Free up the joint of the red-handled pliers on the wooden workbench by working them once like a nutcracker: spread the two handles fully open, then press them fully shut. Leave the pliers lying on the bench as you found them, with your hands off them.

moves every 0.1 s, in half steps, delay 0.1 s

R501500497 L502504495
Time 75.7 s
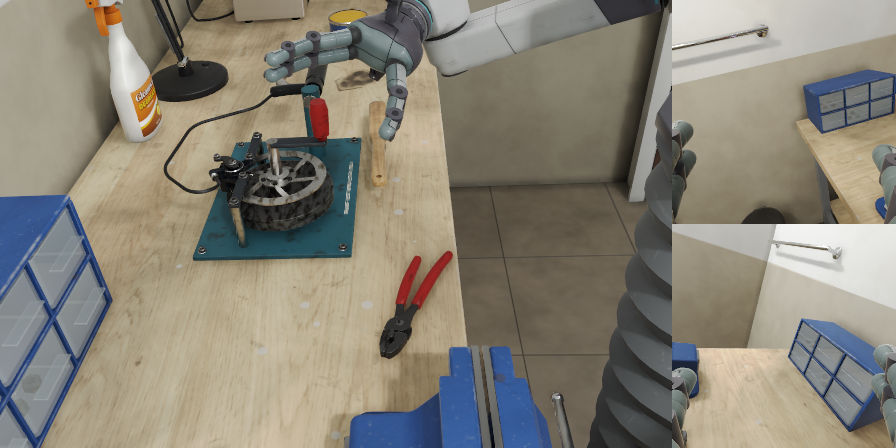C537 R491577412444513418420466550126t500425646i512574647m488574647e614549434 L519565266404512524526525593126t500575645i512426647m488426647e673555255

E509496
E533485
E566469
E599454
E625442
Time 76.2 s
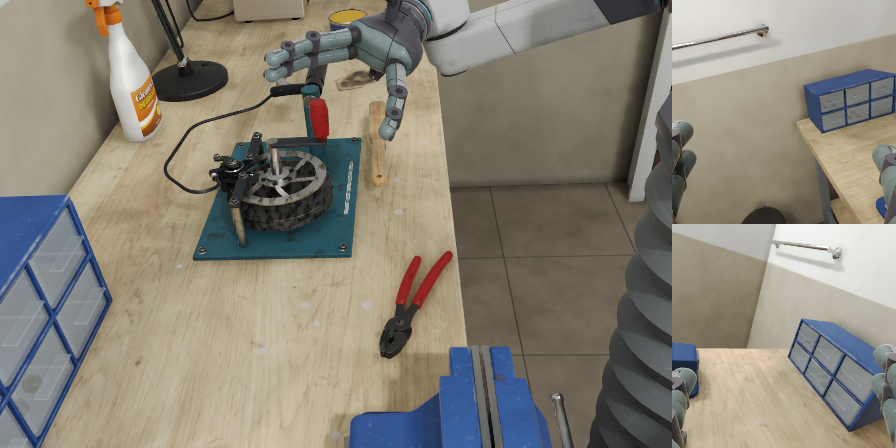C537 R491577412444512418420466550126t500425646i512574647m488574647e614549434 L519566267404512524526525593126t500575645i512426647m488426647e673555255

E636436
R502500498 E632438
E613447
E581462
hold
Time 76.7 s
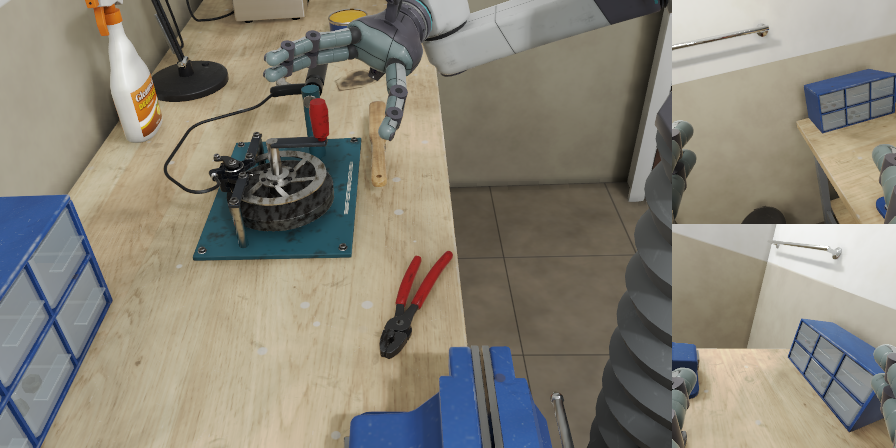C537 R491577412444512418420466550126t500425646i512574647m488574647e614549434 L519566266404512524526525593126t500575645i512426647m488426647e673555255

hold
hold
L502502496
hold
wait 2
R509502495502500496500t500505500i500495500m500495500
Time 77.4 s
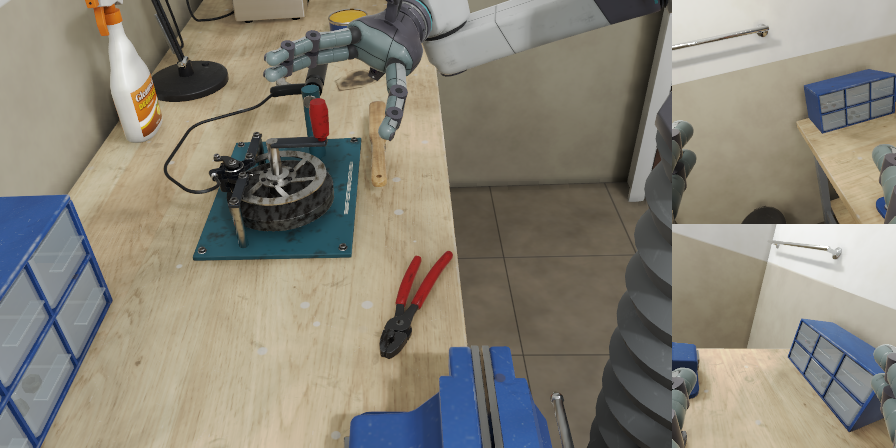C537 R491577412444513418420466550126t500425646i512574647m488574647e614549434 L519565266404512524526525593126t500575645i512426647m488426647e673555255

R520504492504500495500
R531508491506500492500
R538512490508500488500t500504500i500496500m500496500
R543518490508498484500i500496500m500496500e516468521
R543524490510498485500t500503500i500496500m500496500e515468523
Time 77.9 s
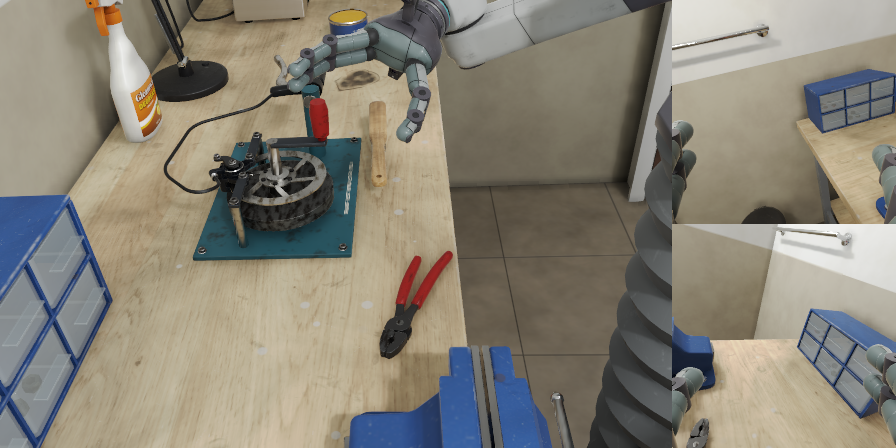C537 R497579411445520419418470548118t500432646i512567647m488567647e619544434 L519565266404512524526525593126t500575645i512426647m488426647e673555255

R544532492511498483500t500503500i500496500m500496500e512470521
R538536494511500483500t500503500i500496500m500496500e506472525
R535540497511500483500t500503500i500496500m500496500
R534544499510498485500t500503500i500496500m500496500e497494516
R531546500510498485500t500503500i500496500m500496500e493502510
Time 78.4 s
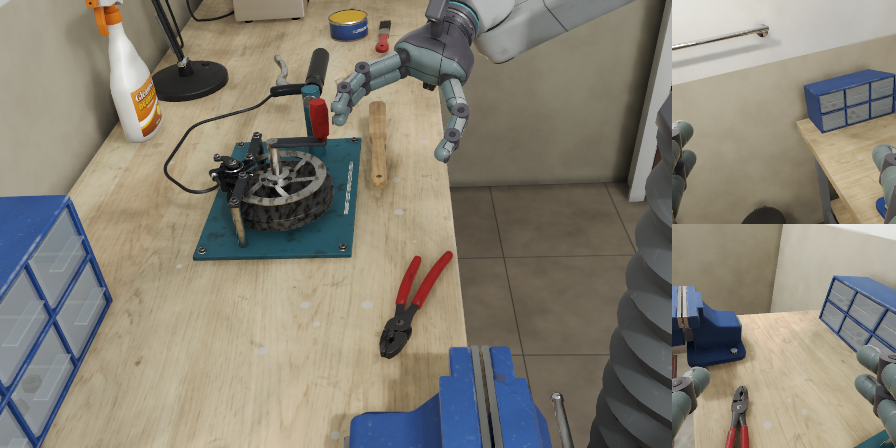C537 R507588410450536421414478545107t500436646i512561647m488561647e624534437 L519565267404512524526525593126t500575645i512426647m488426647e673555255

R527546500511498483500t500503500i500496500m500496500e489502517
R521544502511498483500t500503500i500496500m500496500
R521548503511500483500t500503500i500496500m500496500
R520550505511500483500t500503500i500496500m500496500
R518550504511498483500t500503500i500496500m500496500
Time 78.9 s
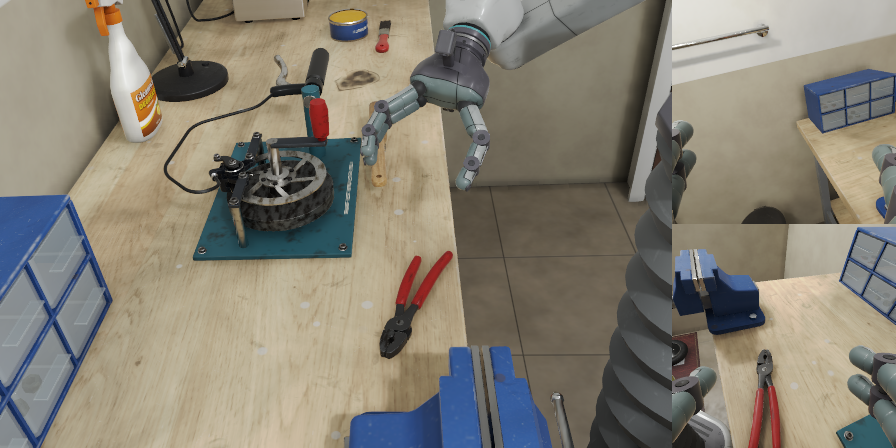C537 R513601411456549425411488543097t500441646i512555647m488555647e625533439 L519565266404512524526525593126t500575645i512426647m488426647e673555255

R516550503511498483500t500503500i500496500m500496500
R513548504510500485500t500504500i500496500m500496500
R513546504509500486500i500496500m500496500
R511542505509500486500t500504500i500496500m500496500e474516521
R507532503507500490500t500504500i500496500m500496500
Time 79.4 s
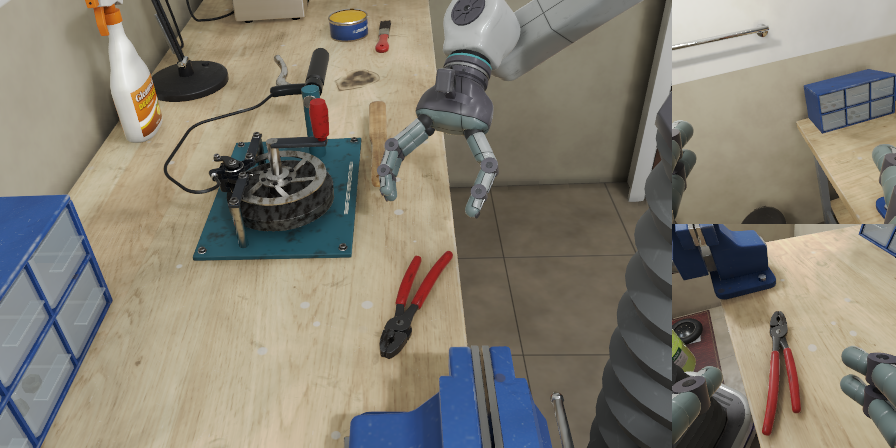C537 R517614413465561429409497542087t500446646i512550647m488550647e622532444 L519565267404512524526525593126t500575645i512426647m488426647e673555255

R505522503506498492500i500496500m500496500
R504512500t500504500i500496500m500496500
R504504497501500498500t500504500i500495500m500495500
R502502496t500504500
Rt500504500i500495500m500495500
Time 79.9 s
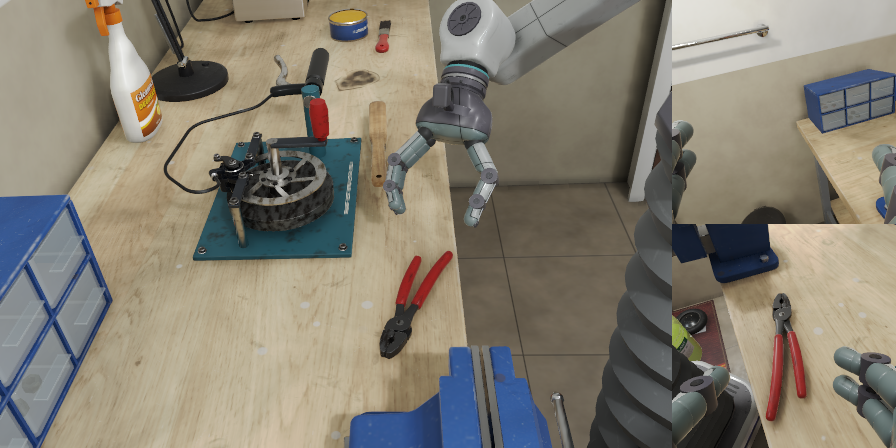C537 R518618414468564430409500542075t500451646i512544647m488544647e620533446 L519565267404512524526525593126t500575645i512426647m488426647e673555255

Ri500495500m500495500
Rt500503500i500495500m500495500
Rt500503500i500495500m500495500
Rt500504500i500495500m500495500
Rt500504500i500495500m500495500
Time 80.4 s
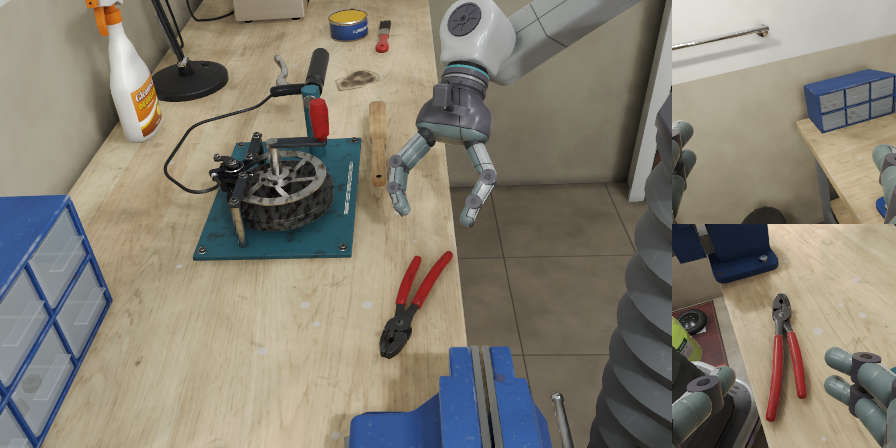C537 R518618413468564430409500542064t500456646i512537647m488537647e620533446 L519565266404512524526525593126t500575645i512426647m488426647e673555255

Rt500504500i500495500m500495500
Rt500505500i500495500m500495500
Rt500505500i500494500m500494500
R500502496502498501500t500505500i500494500m500494500
R498504490504498500500t500505500i500494500m500494500e488516501
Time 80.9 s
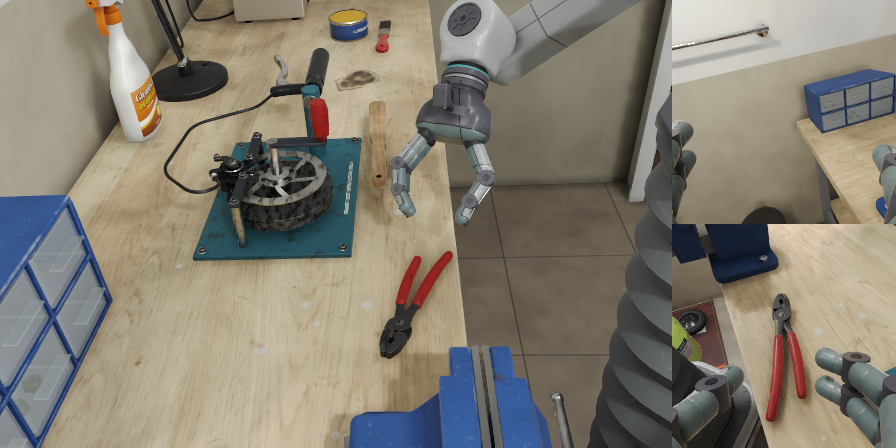C537 R518618413468564430409500542051t500462646i512530647m488530647e620533446 L519565266404512524526525593126t500575645i512426647m488426647e673555255

R496506485507498499500t500506500i500494500m500494500e487522494
R494508484509496500500t500506500i500494500m500494500e487522494
R494508484511496501500t500506500i500494500m500494500e487522496
R496512485511496501500t500506500i500494500m500494500e486522497
R496514485509496500500t500506500i500494500m500494500e484524497
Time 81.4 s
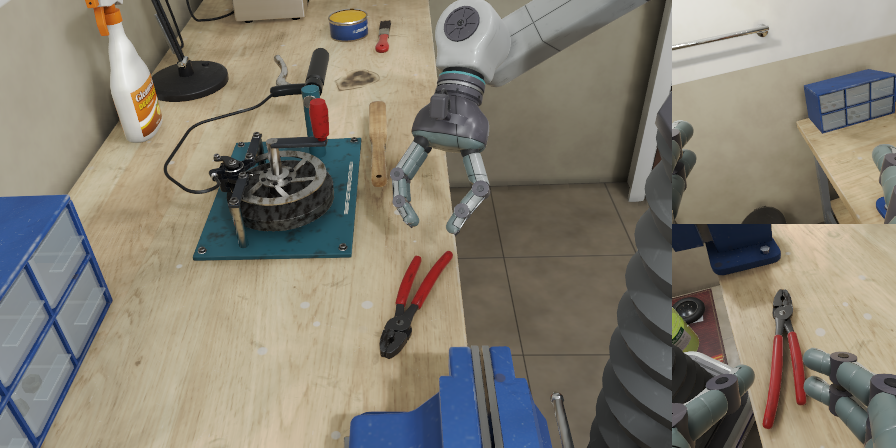C537 R517620410470569434408497539034t500470646i512521647m488521647e619536443 L519565266404512524526525593126t500575645i512426647m488426647e673555255

R494512484509496500500t500506500i500494500m500494500e483524494
R495514487512496499500t500506500i500494500m500494500e483520498
R497516488512496499500t500506500i500494500m500494500
R499516488512496499500t500506500i500494500m500494500
R498518490511494501500t500506500i500494500m500494500e484520501
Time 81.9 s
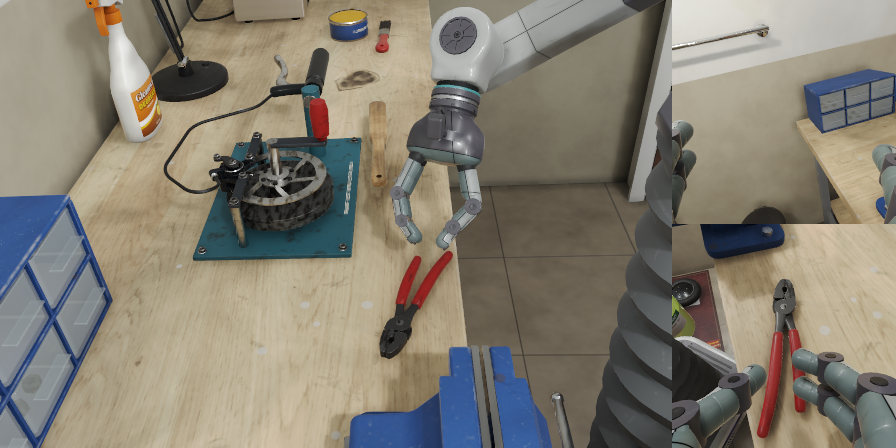C537 R516624407473575440407494535017t500479646i512513647m488513647e618539441 L519565266404512524526525593126t500575645i512426647m488426647e673555255

R499518493509494500500t500506499i500494499m500494499e485526490
R499518493509496500500t500506499i500494499m500494499e486526489
R501516494512496499500t500506500e484520497
R501516494509496500500t500505500i500497500m500497500
R500514496507498499500t500505500
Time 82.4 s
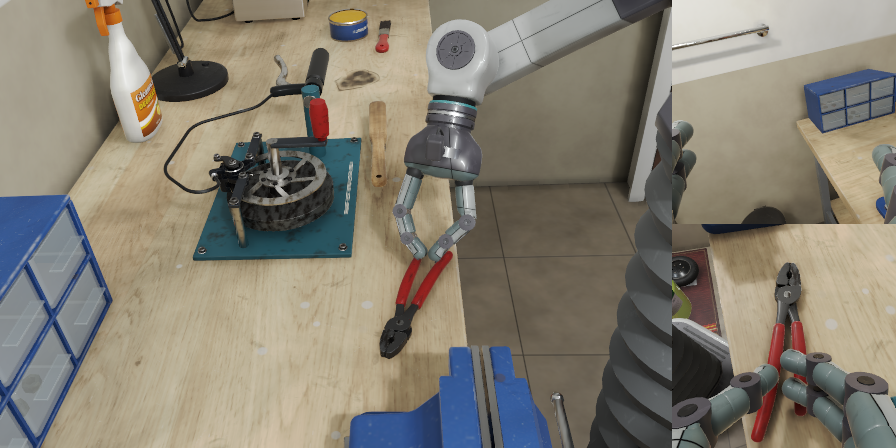C537 R515628406475580446405491530000t500488646i512505646m488505646e617543438 L519565266404512524526525593126t500575645i512426647m488426647e673555255

R501512498507498499500t500505500
R501506498t500501500
Rt500509496i500492497m500492497
Rt500519489i500484492m500484492
Rt500529481i500477486m500477486
